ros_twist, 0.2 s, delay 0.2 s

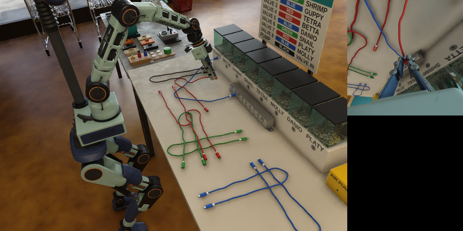R 603 12 134, 29 -23 -93, 62 79 0, 13. Base. Camera 72 -1158 929, 19 75 -63, 94 -33 -10

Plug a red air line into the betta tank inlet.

twist: {linear: {x: 0.089, y: 0.218, z: -0.018}, angular: {x: -0.01, y: -0.03, z: 1.06}}
gripper: {position: 0.000}
cmd_vel: {linear: {x: 0.000, y: 0.000}, angular: {z: 0.00}}
